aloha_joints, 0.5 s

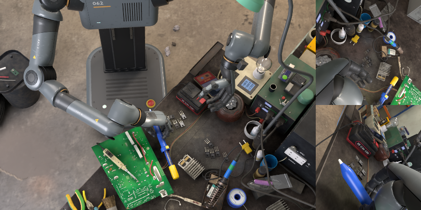R joints 46 25 -46 86 -104 61 112, 501 117 48, 32 17 -93, -32 95 6, 16, tips 17 30 123, 25 62 125, 6 63 125, -13 56 121. L joints -37 89 40 119 -75 58 -67, 470 281 230, 41 -81 -41, -28 -54 79, 56, tips 17 -11 124, 27 -82 125, 6 -84 125, -16 -82 121. Torso joints 515. Camera 1071 32 1545, -41 5 -91, 8 100 2
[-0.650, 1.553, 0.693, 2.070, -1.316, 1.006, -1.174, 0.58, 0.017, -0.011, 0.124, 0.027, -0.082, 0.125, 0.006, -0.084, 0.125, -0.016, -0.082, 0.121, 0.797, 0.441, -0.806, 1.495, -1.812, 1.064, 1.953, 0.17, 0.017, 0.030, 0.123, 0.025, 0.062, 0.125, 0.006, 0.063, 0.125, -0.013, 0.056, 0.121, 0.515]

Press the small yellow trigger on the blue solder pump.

[-0.491, 1.897, 0.166, 2.066, -0.586, 0.513, -1.371, 0.52, 0.017, -0.013, 0.123, 0.026, -0.081, 0.124, 0.006, -0.081, 0.124, -0.016, -0.081, 0.121, 0.849, 0.486, -0.659, 1.472, -1.554, 1.230, 1.796, 0.01, 0.020, 0.058, 0.113, 0.024, 0.045, 0.119, 0.006, 0.054, 0.121, -0.013, 0.053, 0.120, 0.515]
